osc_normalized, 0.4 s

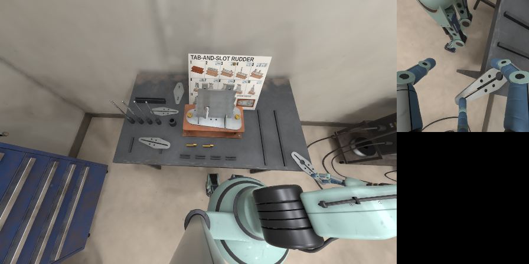R 54 -381 807, 9 50 -86, 98 -19 -1, 114, tips 0 -65 147, 57 33 147, -57 32 146. Base. Camera 29 213 1500, 37 2 -93, 5 -100 0

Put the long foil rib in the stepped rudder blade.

[-0.007, -0.019, 0.004, 0.000, 0.000, 0.000, -0.63, 0.000, 0.000, 0.000, 0.000, 0.000, 0.000, 0.000, 0.000, 0.000, 0.000, 0.000, 0.000]
